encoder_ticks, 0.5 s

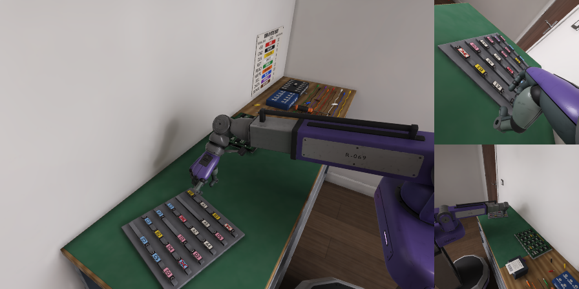R joints 8 83 108 37 -77 -86, 651 33 45, 1 0 -100, 32 95 0, 18, tips 17 22 105, 17 74 105, 6 36 87, -9 31 78, -18 32 70. Torso joints 674. Base. Camera 393 607 654, 30 -78 -55, -93 -37 2
2135,2988,108,2471,1171,1067,18,17,22,105,17,74,105,6,36,87,-9,31,78,-18,32,70,674,0,0,2048

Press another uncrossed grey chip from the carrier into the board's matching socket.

1965,3000,210,2452,959,781,18,17,21,104,16,74,105,6,36,87,-9,31,77,-18,32,71,674,0,0,2048
